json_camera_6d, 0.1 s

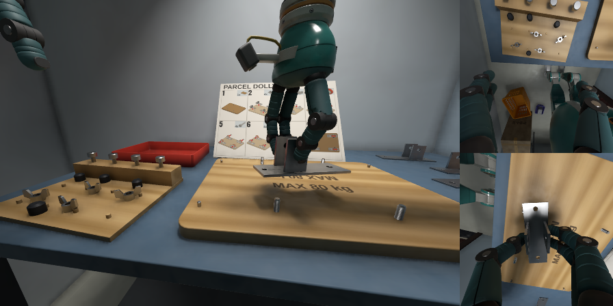R 91 -7 226, 0 97 25, -19 -25 95, 28, tips 0 -22 144, 12 23 146, -12 23 146. L -260 -97 153, 0 97 25, 99 3 -12, 126, tips 0 75 145, 12 -74 147, -12 -74 147. Base. Camera 153, 0 -97 -25
{"right": {"position": [0.091, -0.007, 0.226], "rotation": [-0.981, 0.051, -0.184, -0.191, -0.250, 0.949], "gripper": 0.028, "thumb": [0.000, -0.022, 0.144], "index": [0.012, 0.023, 0.146], "middle": [-0.012, 0.023, 0.146]}, "left": {"position": [-0.260, -0.097, 0.153], "rotation": [0.128, -0.248, 0.960, 0.992, 0.034, -0.123], "gripper": 0.126, "thumb": [0.000, 0.075, 0.145], "index": [0.012, -0.074, 0.147], "middle": [-0.012, -0.074, 0.147]}, "base": [0.000, 0.000, 0.000]}

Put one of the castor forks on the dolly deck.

{"right": {"position": [0.040, -0.007, 0.233], "rotation": [-0.999, 0.005, -0.036, -0.036, -0.263, 0.964], "gripper": 0.013, "thumb": [0.000, 0.007, 0.130], "index": [0.012, -0.001, 0.137], "middle": [-0.012, -0.002, 0.137]}, "left": {"position": [-0.260, -0.098, 0.153], "rotation": [0.128, -0.250, 0.960, 0.992, 0.032, -0.124], "gripper": 0.126, "thumb": [0.000, 0.075, 0.145], "index": [0.012, -0.074, 0.147], "middle": [-0.012, -0.074, 0.147]}, "base": [0.000, 0.000, 0.000]}
